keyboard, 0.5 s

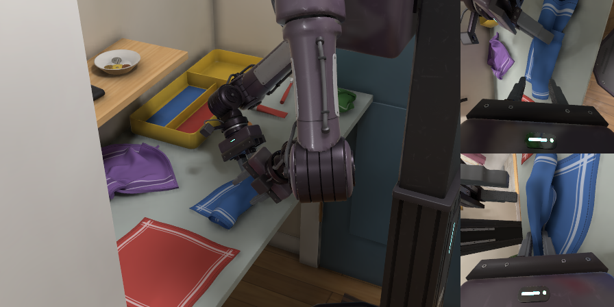R 29 964 1330, 33 67 -66, -65 68 35, 19. L 6 921 1236, -53 72 45, 64 68 -35, 48. Base. Camera 995, -2 55 83, 100 3 0

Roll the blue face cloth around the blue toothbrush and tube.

R> z8
